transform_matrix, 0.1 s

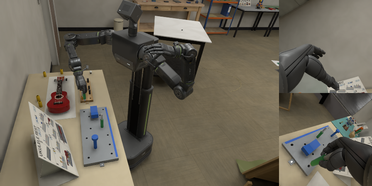R 439 -60 1013, -1 0 -100, 27 96 -1, 12, tips 13 26 104, 20 51 105, 4 51 105, -8 35 47, -18 35 42. L 312 382 1432, 56 -63 -53, -67 4 -75, 81, tips 13 10 103, 18 -89 104, 3 -90 105, -11 -90 102, -24 -88 86. Base. Camera 1039 948 1844, -62 -52 -58, -69 72 9
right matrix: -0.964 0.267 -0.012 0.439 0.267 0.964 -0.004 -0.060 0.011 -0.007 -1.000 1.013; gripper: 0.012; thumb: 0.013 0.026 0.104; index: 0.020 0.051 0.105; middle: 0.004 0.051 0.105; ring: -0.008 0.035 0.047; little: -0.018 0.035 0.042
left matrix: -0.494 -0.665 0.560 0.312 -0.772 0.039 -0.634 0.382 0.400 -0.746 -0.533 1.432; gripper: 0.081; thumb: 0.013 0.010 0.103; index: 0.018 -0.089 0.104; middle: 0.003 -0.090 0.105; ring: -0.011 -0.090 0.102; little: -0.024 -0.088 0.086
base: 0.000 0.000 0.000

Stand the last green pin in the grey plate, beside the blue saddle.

right matrix: -0.964 0.266 -0.007 0.421 0.266 0.964 0.001 0.005 0.007 -0.001 -1.000 1.002; gripper: 0.000; thumb: 0.013 0.045 0.097; index: 0.018 0.041 0.102; middle: 0.005 0.041 0.100; ring: -0.009 0.036 0.046; little: -0.018 0.035 0.043
left matrix: -0.494 -0.666 0.560 0.312 -0.771 0.038 -0.635 0.382 0.401 -0.745 -0.532 1.432
